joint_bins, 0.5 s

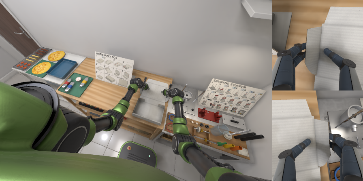R joints -9 17 73 31 -59 81, 681 -111 897, 50 -15 -85, -7 -99 14, 40, tips 0 -28 145, 12 30 147, -12 28 147. L joints -5 17 72 34 -63 73, 685 140 896, 51 13 -85, 2 -99 -14, 36, tips 0 25 144, 12 -31 147, -12 -26 146. Torso joints 744. Base. Camera 101 22 1736, 52 17 -84, 32 -95 0

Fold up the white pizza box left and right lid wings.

128 152 89 155 122 126 60 128 127 129 128 126 127 128 128 128 126 151 89 150 120 130 57 128 132 129 128 126 129 128 125 129 128 128 128 128
